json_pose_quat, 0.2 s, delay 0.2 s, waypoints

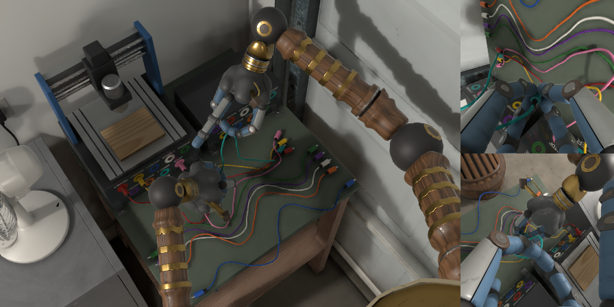R 770 -226 1145, -19 55 -81, 97 23 -7, 0, tips 0 -6 163, 128 0 172, 0 9 163, -116 0 177. L 762 -189 924, 13 -62 -77, -77 42 -47, 8, tips 0 14 179, 14 0 178, 0 -14 179, -14 0 179. Base. Camera 157 167 2301, 42 -27 -87, -58 -81 -3
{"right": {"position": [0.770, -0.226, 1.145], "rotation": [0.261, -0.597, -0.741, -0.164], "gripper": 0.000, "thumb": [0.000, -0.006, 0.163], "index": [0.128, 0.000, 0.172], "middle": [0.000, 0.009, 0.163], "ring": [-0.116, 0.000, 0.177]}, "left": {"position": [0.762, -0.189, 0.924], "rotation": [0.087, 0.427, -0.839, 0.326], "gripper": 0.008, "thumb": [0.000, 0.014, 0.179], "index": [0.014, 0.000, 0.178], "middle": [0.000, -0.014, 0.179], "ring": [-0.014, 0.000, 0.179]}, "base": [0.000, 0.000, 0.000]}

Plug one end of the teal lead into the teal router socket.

{"right": {"position": [0.782, -0.235, 1.155], "gripper": 0.016, "thumb": [0.000, -0.022, 0.162], "index": [0.141, 0.000, 0.162], "middle": [0.000, 0.021, 0.162], "ring": [-0.142, 0.000, 0.160]}, "left": {"position": [0.764, -0.186, 0.928], "rotation": [0.051, 0.396, -0.864, 0.307], "gripper": 0.000, "thumb": [0.000, -0.007, 0.164], "index": [-0.015, 0.000, 0.158], "middle": [0.000, 0.016, 0.158], "ring": [0.017, 0.000, 0.156]}}
